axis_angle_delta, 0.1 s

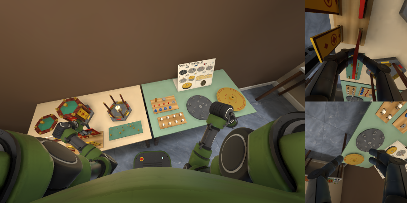R 314 -452 1160, 30 -30 -91, 70 71 0, 61, tips 0 -40 145, 12 38 147, -12 38 147. L 350 489 962, -7 -18 -98, 98 18 -10, 1, tips 0 10 145, 12 -8 146, -12 -8 147. Base. Head -3 60. Camera 98 -3 1823, 50 -3 -87, -5 -100 0

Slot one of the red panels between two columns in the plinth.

right position: 0.0 0.0 0.0; gripper: 6.1; thumb: 0.0 -0.1 0.0; index: 0.0 0.0 0.0; middle: 0.0 0.0 0.0
left position: 1.7 -3.1 4.0; rotation: -0.02 0.06 -1.00 1.3; gripper: 0.0; thumb: 0.0 -1.1 -0.5; index: 0.0 0.8 -0.4; middle: 0.0 0.9 -0.4
base: 0.0 0.0 0.0
